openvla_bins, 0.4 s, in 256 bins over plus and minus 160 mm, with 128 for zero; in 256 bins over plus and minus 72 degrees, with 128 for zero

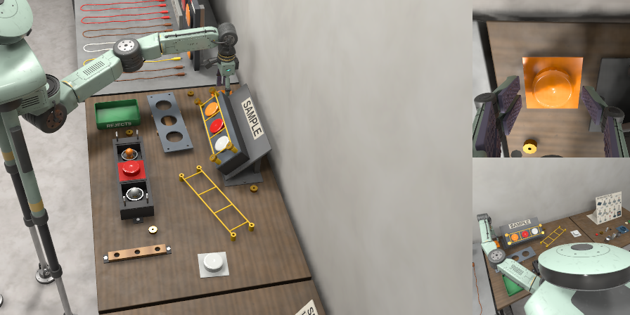R -46 -267 2252, -6 72 69, 23 69 -69, 77. Base. Camera 1423, 6 -72 -70

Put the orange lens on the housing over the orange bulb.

126 138 136 128 128 128 164 128 128 128
